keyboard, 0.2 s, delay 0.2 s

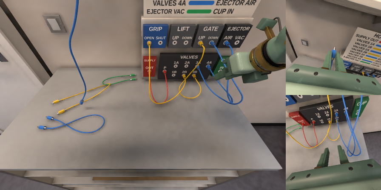R 266 241 316, -6 82 57, 100 0 10, 28. L -100 -109 358, -9 30 95, 100 0 10, 13. Base. Head 0 46. Camera 1288, 0 72 69, 100 0 0

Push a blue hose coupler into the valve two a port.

L> x12 B -19 27 -0.2
